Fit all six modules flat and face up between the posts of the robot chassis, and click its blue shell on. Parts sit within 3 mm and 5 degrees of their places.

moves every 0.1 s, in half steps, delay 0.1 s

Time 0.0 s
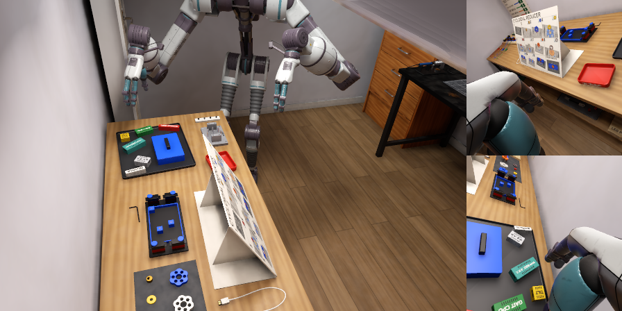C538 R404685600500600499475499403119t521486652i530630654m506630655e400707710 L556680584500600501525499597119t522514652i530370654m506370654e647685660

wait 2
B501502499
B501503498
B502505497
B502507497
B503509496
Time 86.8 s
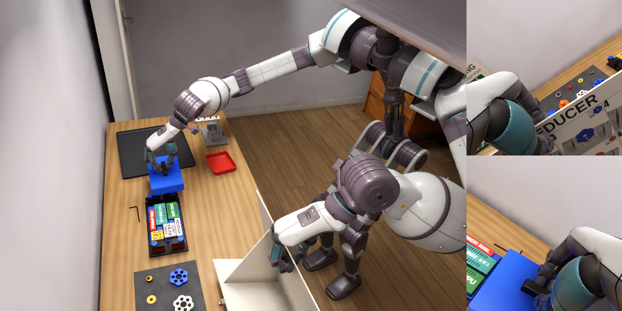C538 R443702495501600500404501474010t522541653i534572655m509572654e513673611 L535662369500600500598500521000t522453653i530434655m506434653e663656381

R515502380499504502500e488504387
R513504379e493498386
R512508383e498496390 Lm501503499
R513514388499502502500e503498395
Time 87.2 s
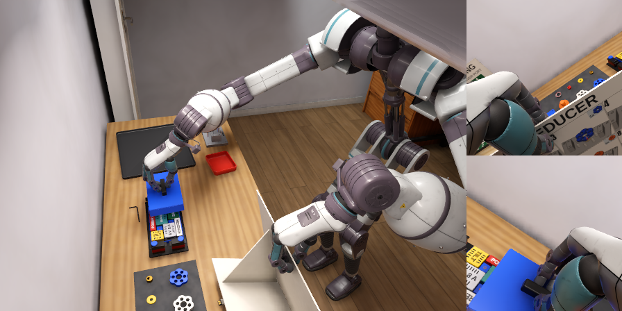C538 R446703471501600500403501476010t522541653i534572655m509572654e511675588 L535662369500600500598500521000t522453653i530434655m506434653e663656381

R511522410
R508532440499502502500
R503528472
R502516492
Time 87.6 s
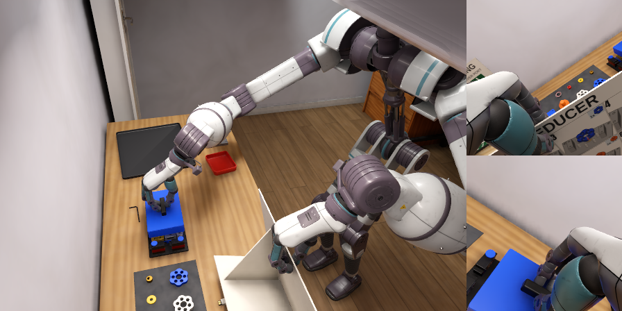C538 R448708454501600500403501477010t522541653i534572655m509572654e512675570 L535662369500600500598500521000t522453653i530434655m507434654e663656381

R500504500
hold
hold
R504502501498500501500
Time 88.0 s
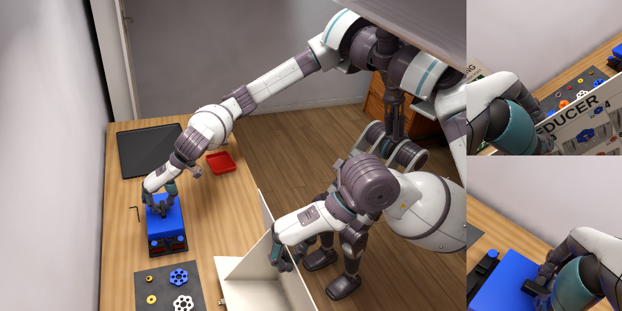C538 R448709454500600500403500477010t522541653i534572655m509572654e513675569 L535662369500600500598500521000t522453653i530434655m507434654e663656381

R504504501495500503500
R503510503495500503500
R501514502
R499516502
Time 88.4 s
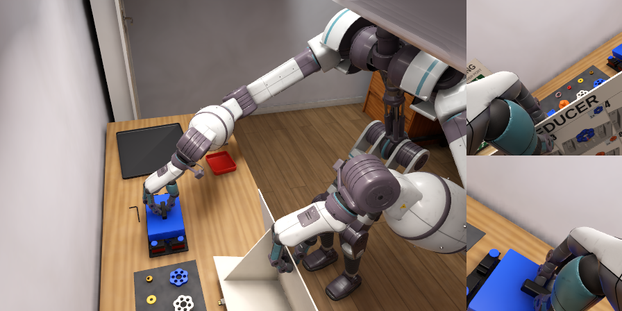C538 R449710454499600497403498477010t522541653i534572655m509572654e514677571 L535662369500600500598500521000t522453653i530434655m507434654e663656381

R500516500
R500512500
R502508501
R500504500
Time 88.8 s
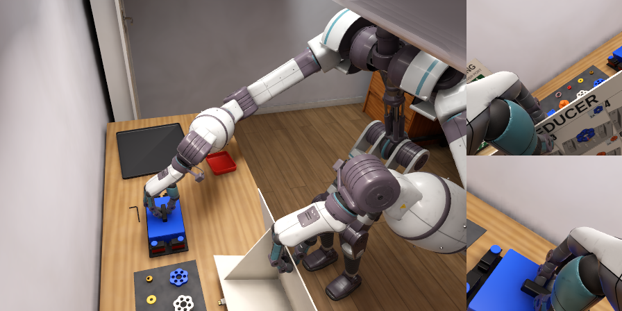C538 R449713454499600497403498477010t522541653i534572655m509572654e514678571 L535662369500600500598500521000t522453653i530434655m507434654e663656381

hold
R500500500
hold
Ri497487495m500490496
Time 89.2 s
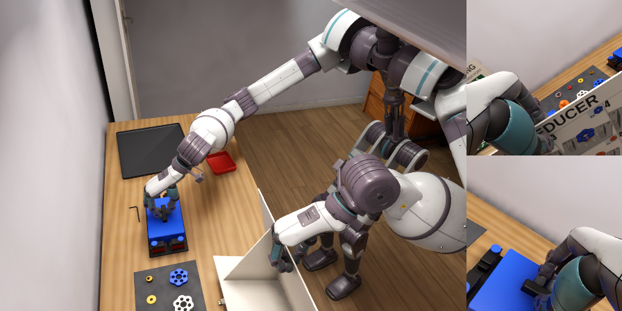C538 R449714454499600497403498477010t522541653i534572655m509572654e515679571 L535662369500600500598500521000t522453653i530434655m507434654e663656381

R499498502502500499500
R500498500505498497500
R498502499505498497500
R500506500
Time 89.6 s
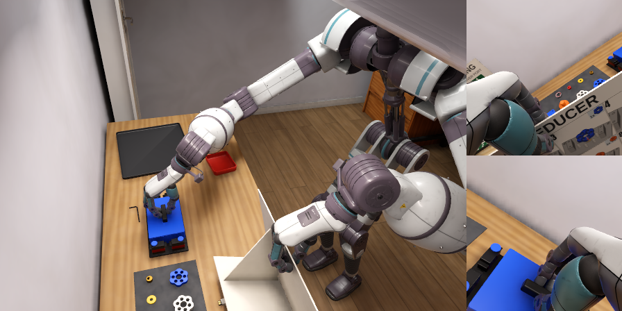C538 R449714454500600499403500476010t522541653i533572655m510572654e514678570 L535662369500600500598500521000t522453653i530434655m507434654e663656381

R500508500
R500508500
R500506500
hold
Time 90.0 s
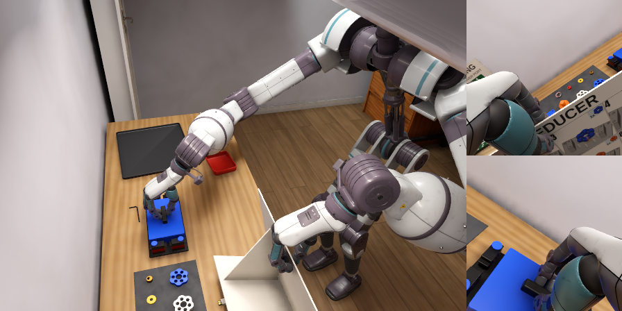C538 R448715454500600500403500476010t522541653i533572655m510572654e515678570 L535662369500600500598500521000t522453653i530434655m507434654e663656381

hold
R500506500
R500512500
R500516500
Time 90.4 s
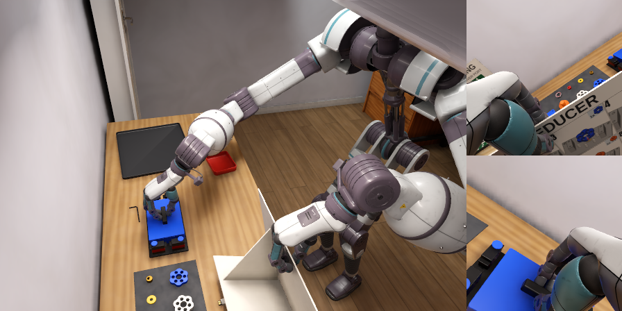C538 R448716454500600500403500476010t522541653i533572655m510572654e515678570 L535662369500600500598500521000t522453653i530434655m507434654e663656381

R500516500
R500522500
R500524500
R501526502
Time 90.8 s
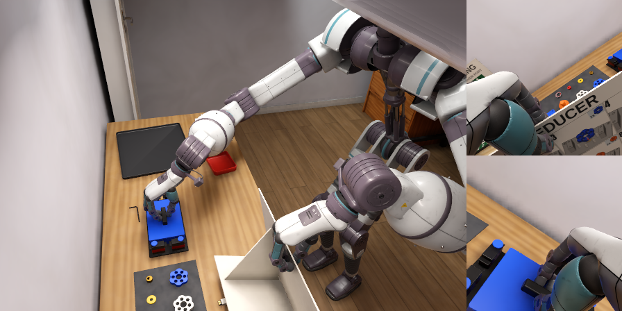C538 R448717454499600499403499476010t522541653i533571654m510572654e515679569 L536661369500600500598500521000t522453653i530434655m507434654e663656381

R501524502i498488495m498489495
R500514500e498498501
R500506500
R500500500
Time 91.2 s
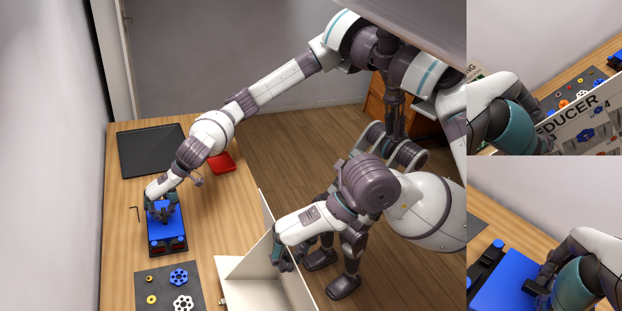C538 R448717454500600500403500476010t521541653i533571654m508572654e515679569 L536662369500600500598500521000t522453653i530434655m507434654e663656381

R500494500
hold
R500494500
hold
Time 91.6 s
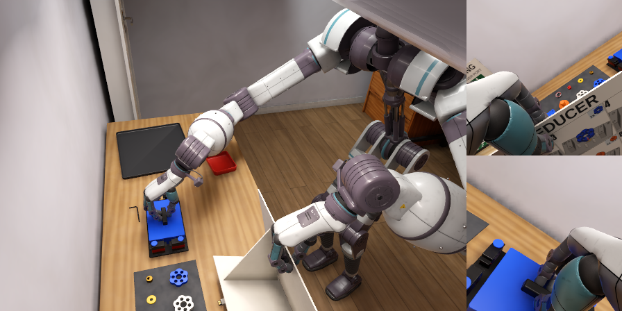C538 R448717454500600500403500476010t521541653i533571654m508572654e515678570 L535662369500600500598500521000t522453653i530434655m507434654e663656381

hold
R499498502t502518494i499491497m500492496
Rt501506498i500497499m500497499
Rt500499500i500501500m500501500
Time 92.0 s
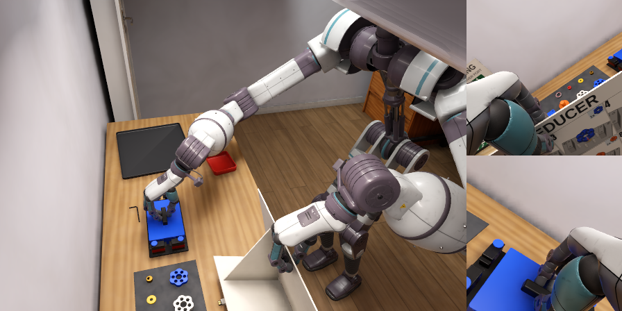C538 R448717454500600500403500476011t521541653i533572654m508572654e515678570 L535662369500600500598500521000t522453653i530434655m507434654e663656381

hold
Ri499501500m500501500
R502494501t500500499i500501500m500501500
R502472501t500498500i500503500m500503500
R501448504t500494500i500508500m500509500
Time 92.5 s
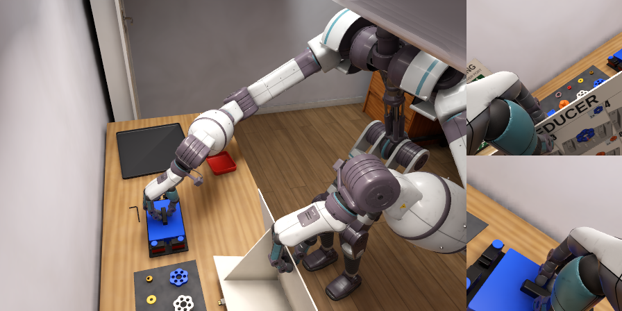C538 R448716454500600500403500476015t521538653i533574655m508574655e515678570 L535662369500600500598500521000t522453653i530434655m507434654e663656381

R499436529t500490500i500511500m500511500
R498442555t500489500i501513500m500512500e483482549
R496460586t500489500i501512500m500511500e486490577
R494476602t500489500i501512500m501511500e492496593
